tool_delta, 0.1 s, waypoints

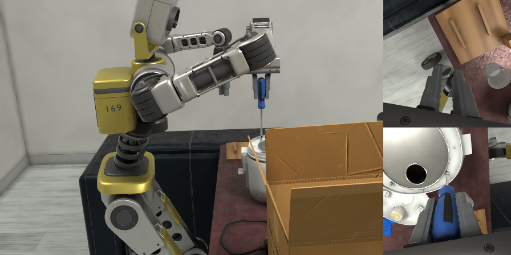R 186 492 1668, -2 100 1, -100 -2 4, 24. L 84 574 2014, -1 100 0, 72 0 -70, 15. Base. Camera 817, -2 33 94, 100 7 0

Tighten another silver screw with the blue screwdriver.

R501499501500499445476 L499500500 B500500500
